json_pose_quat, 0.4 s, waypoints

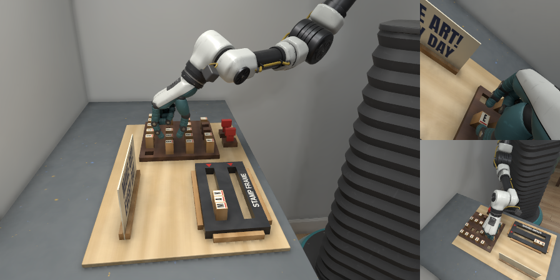R 518 -482 80, 0 0 -100, 71 -70 0, 17, tips 15 25 124, 16 69 125, 7 44 74, -10 40 66, -21 40 59. Base. Camera 968 -14 387, -71 -54 -45, -62 79 3
{"arm": {"position": [0.518, -0.482, 0.080], "rotation": [0.002, -0.923, -0.385, 0.001], "gripper": 0.017, "thumb": [0.015, 0.025, 0.124], "index": [0.016, 0.069, 0.125], "middle": [0.007, 0.044, 0.074], "ring": [-0.010, 0.040, 0.066], "little": [-0.021, 0.040, 0.059]}, "base": [0.000, 0.000, 0.000]}

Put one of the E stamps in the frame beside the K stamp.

{"arm": {"position": [0.514, -0.493, 0.075], "rotation": [0.002, -0.923, -0.384, 0.001], "index": [0.015, 0.069, 0.125]}}
